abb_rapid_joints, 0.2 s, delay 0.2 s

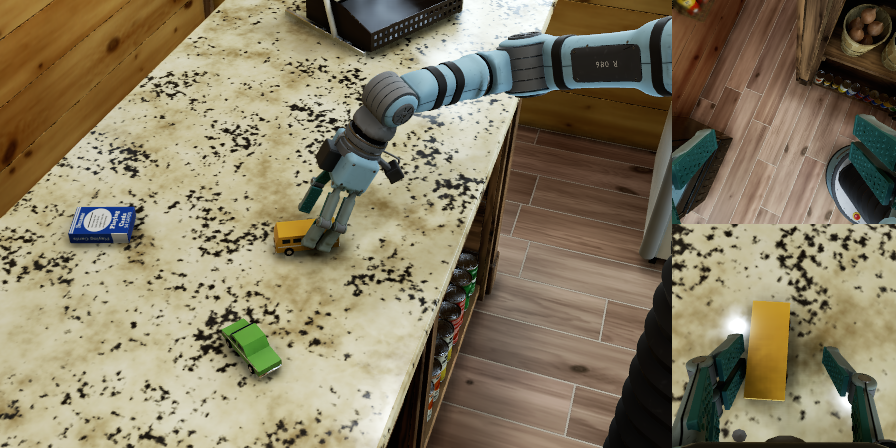R joints 7 65 86 53 -69 24, 421 -564 989, 44 -21 -88, -43 -90 0, 77. L joints 54 5 81 16 -111 150, 572 203 1093, 39 -18 -90, -56 -83 -8, 120. Torso joints 433. Camera 1005 257 1841, -46 -60 -65, -80 61 0
T_ROB_R: MoveAbsJ [6.8,64.8,86.4,53.3,-68.5,23.7], vmax, fine, tool0;
T_ROB_R: g_MoveTo 77.0;
T_ROB_L: MoveAbsJ [53.9,5.3,80.9,16.3,-111.0,150.5], vmax, fine, tool0;
T_ROB_L: g_MoveTo 120.0;
Set_torso [432.8];

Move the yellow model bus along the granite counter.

T_ROB_R: MoveAbsJ [6.7,64.3,86.1,52.7,-68.0,23.5], vmax, fine, tool0;
T_ROB_R: g_MoveTo 31.9;
T_ROB_L: MoveAbsJ [53.9,5.3,80.9,16.2,-111.0,150.5], vmax, fine, tool0;
